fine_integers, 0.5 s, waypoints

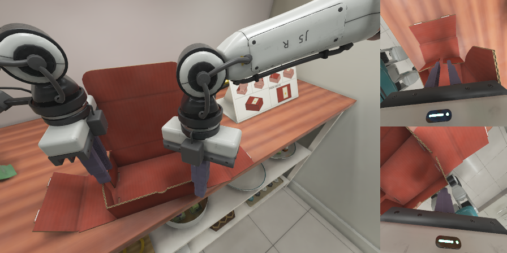R 315 -95 62, -12 -1 -99, -65 -75 9, 0. L 408 110 80, 2 0 -100, 100 -1 2, 24. Base. Camera 150 -22 394, 74 -21 -64, -28 -96 0
31524,-9469,6187,28891,-10814,-1752,0,40839,11040,8028,22212,22079,217,2375,0,0,0

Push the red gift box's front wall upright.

36009,-15564,5115,31107,-3252,-470,1,40678,10667,6810,22383,22123,-87,2365,-2,-15,-7
